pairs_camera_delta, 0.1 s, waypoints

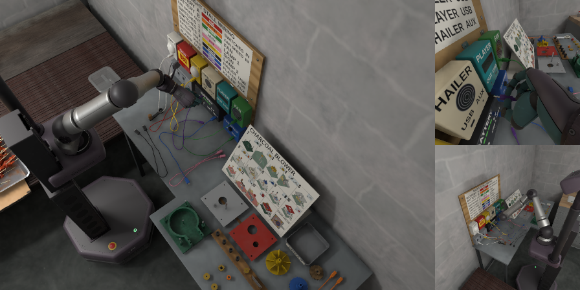R -77 -216 1754, 62 6 78, 53 70 -47, 0, tips 16 36 106, 20 55 109, 7 45 63, -10 43 56, -22 42 51. Base. Camera 1634, 1 -50 -87

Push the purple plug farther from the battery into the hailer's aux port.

position x=+3 y=-2 z=+14 rotation rx=-2.2 ry=-9.5 rz=-3.8 thumb thumb_x=+3 thumb_y=+12 thumb_z=-6 index index_x=+1 index_y=-13 index_z=-9 middle middle_x=+0 middle_y=+0 middle_z=+0 ring ring_x=+0 ring_y=-1 ring_z=+0 little little_x=+1 little_y=-1 little_z=+1 | base forward=+0 left=+0 turn_left=+0.0
